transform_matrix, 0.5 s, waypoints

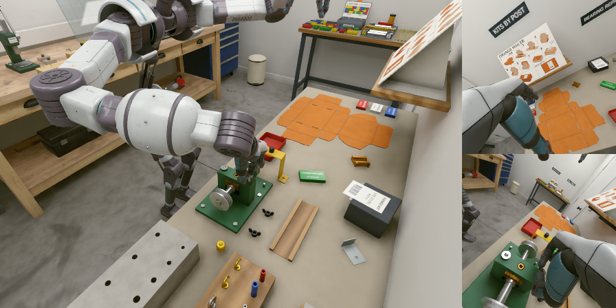R 695 -477 126, 1 0 -100, 15 99 0, 3, tips 25 41 132, 27 75 136, 9 56 79. L 659 164 462, 0 0 -100, -100 0 0, 119, tips 22 14 152, 30 -130 154, 6 -130 154. Base. Camera 875 -1007 656, -32 71 -63, 91 42 0
right matrix: -0.988 0.155 0.008 0.695 0.155 0.988 -0.003 -0.477 -0.008 -0.001 -1.000 0.126; gripper: 0.003; thumb: 0.025 0.041 0.132; index: 0.027 0.075 0.136; middle: 0.009 0.056 0.079
left matrix: 0.000 -1.000 0.001 0.659 -1.000 0.000 -0.005 0.164 0.005 -0.001 -1.000 0.462; gripper: 0.119; thumb: 0.022 0.014 0.152; index: 0.030 -0.130 0.154; middle: 0.006 -0.130 0.154
base: 0.000 0.000 0.000

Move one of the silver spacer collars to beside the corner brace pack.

right matrix: -0.963 0.271 0.013 0.713 0.271 0.963 0.010 -0.463 -0.010 0.013 -1.000 0.160; gripper: 0.000; thumb: 0.025 0.045 0.132; index: 0.027 0.069 0.133
left matrix: 0.000 -1.000 0.000 0.659 -1.000 0.000 -0.005 0.164 0.005 0.000 -1.000 0.462
